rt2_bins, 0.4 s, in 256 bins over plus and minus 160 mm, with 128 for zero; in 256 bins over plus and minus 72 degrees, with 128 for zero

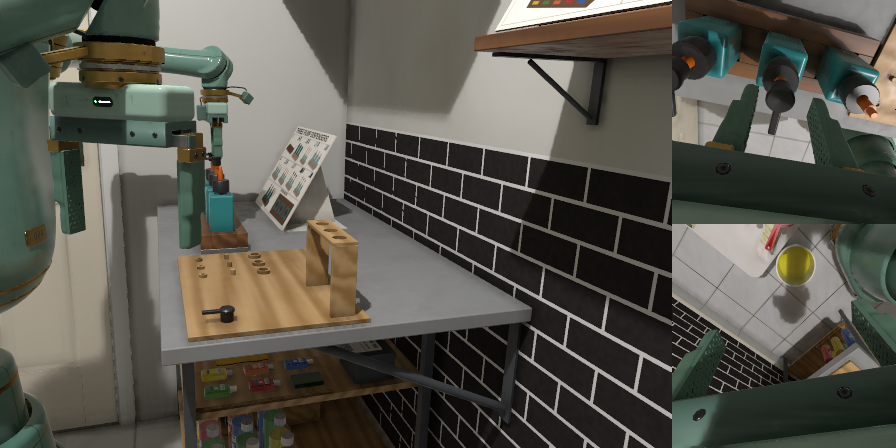R 385 -314 257, -1 0 -100, -94 34 0, 110. L 320 598 226, 1 0 -100, 26 -97 0, 44. Base. Camera 536 -784 375, 6 97 -23, 100 -6 3

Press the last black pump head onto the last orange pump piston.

0 128 128 128 128 128 128 0 137 73 131 128 128 128 154 128 128 128
